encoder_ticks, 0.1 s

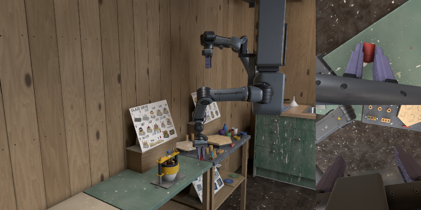R joints 157 -1 -141 69 80 104 -64, 392 5 693, 0 0 -100, 0 -100 0, 94. L joints 92 15 -130 94 -66 4 106, 416 166 71, -13 23 -96, 88 47 0, 21. Torso joints 755. Base. Camera 151 1917 774, 31 -93 -18, -95 -31 -2
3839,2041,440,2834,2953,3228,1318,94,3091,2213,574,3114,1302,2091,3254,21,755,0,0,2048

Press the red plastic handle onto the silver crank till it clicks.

3838,2042,442,2834,2949,3230,1316,94,3115,2362,620,3196,1339,2028,3184,0,754,0,0,2048
